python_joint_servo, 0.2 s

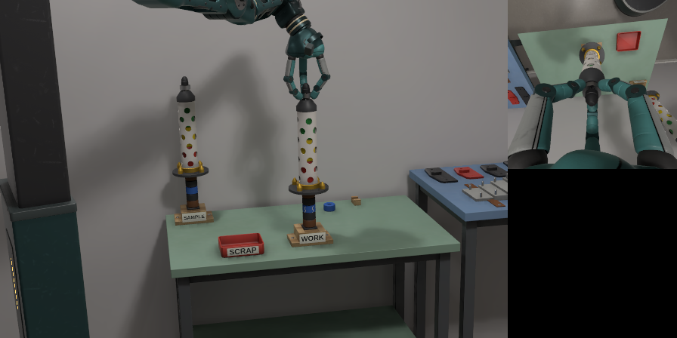R joints -39 72 22 -40 -92 -93, 589 326 393, 0 0 -100, -65 76 0, 23, tips 0 -21 151, 17 10 151, -17 10 151. Torso joints 802. Base. Camera -251 -1392 721, 36 90 -26, 92 -38 -4
arm.servo_j([-0.686, 1.254, 0.376, -0.696, -1.603, -1.626])
arm.gripper.move(0.023)
arm.move_thumb(0.000, -0.021, 0.151)
arm.move_index(0.017, 0.010, 0.151)
arm.move_middle(-0.017, 0.010, 0.151)
torso.move(0.802)
base.move(0.000, 0.000, 0.000)

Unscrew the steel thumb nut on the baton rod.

arm.servo_j([-0.684, 1.133, 0.652, -0.683, -1.617, -1.853])
arm.gripper.move(0.009)
arm.move_thumb(0.000, -0.010, 0.146)
arm.move_index(0.002, 0.001, 0.143)
arm.move_middle(-0.001, 0.001, 0.142)
